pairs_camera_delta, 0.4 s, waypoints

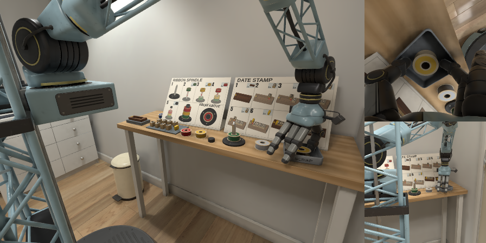R 436 101 640, 7 95 31, -94 17 -29, 66, tips 0 -45 175, 30 112 167, 0 44 178, -30 115 165. Base. Camera 347, -6 -95 -31

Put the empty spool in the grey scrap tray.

position x=-2 y=-27 z=-9 rotation rx=-1.0 ry=-0.4 rz=+1.6 grip=+1 thumb thumb_x=+0 thumb_y=+0 thumb_z=+1 index index_x=+0 index_y=+8 index_z=-6 middle middle_x=+0 middle_y=+0 middle_z=+0 ring ring_x=+0 ring_y=+9 ring_z=-8 | base forward=+0 left=+0 turn_left=+0.0
